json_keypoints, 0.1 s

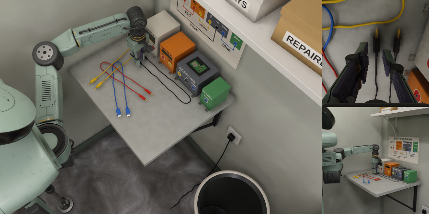R 747 240 38, 2 0 -100, 99 11 2, 24. Base. Camera 236 -541 1196, 32 39 -86, 80 -60 3
{"arm": {"points": [744.4, 239.7, 158.5, 724.5, 237.7, 38.1, 768.5, 242.5, 38.9]}, "base": [0.0, 0.0, 0.000]}

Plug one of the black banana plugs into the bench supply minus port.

{"arm": {"points": [747.2, 240.3, 146.5, 725.9, 238.0, 26.4, 769.9, 242.7, 26.6]}, "base": [-0.2, 0.1, 0.000]}
